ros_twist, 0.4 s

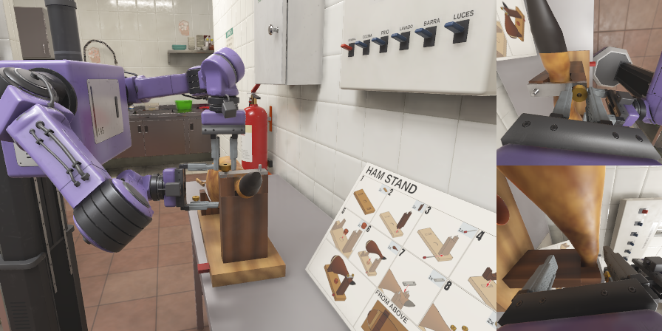R 395 -57 207, 100 2 -1, 0 16 99, 87. L 430 -126 282, -1 0 -100, -100 3 1, 28. Base. Camera 461 -861 469, 3 97 -25, 100 -3 -1

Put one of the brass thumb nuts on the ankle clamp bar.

right_twist: {linear: {x: 0.000, y: 0.000, z: 0.000}, angular: {x: 0.00, y: 0.00, z: 0.00}}
right_gripper: {position: 0.087}
left_twist: {linear: {x: 0.001, y: -0.002, z: 0.000}, angular: {x: -0.01, y: 0.00, z: 1.06}}
left_gripper: {position: 0.043}
cmd_vel: {linear: {x: 0.000, y: 0.000}, angular: {z: 0.000}}
